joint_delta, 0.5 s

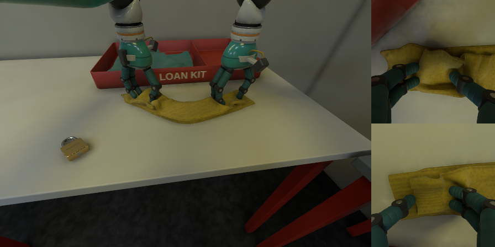R joints 81 43 -86 70 91 -70 -62, 543 -191 819, 0 1 -100, -25 97 1, 49, tips 0 -35 145, 12 31 146, -12 31 146. L joints 79 12 -58 35 66 -83 85, 588 56 819, 1 1 -100, -64 -77 -1, 44, tips 0 33 145, 12 -28 147, -12 -28 146. Torso joints 488. Base. Head -8 42. Camera 190 -12 1052, 74 -10 -67, -14 -99 0

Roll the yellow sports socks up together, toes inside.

R499503502496500500493451t500526495i500479497m500479497 L503496501479500507485498t500499500i500500499m500498500 B500500500
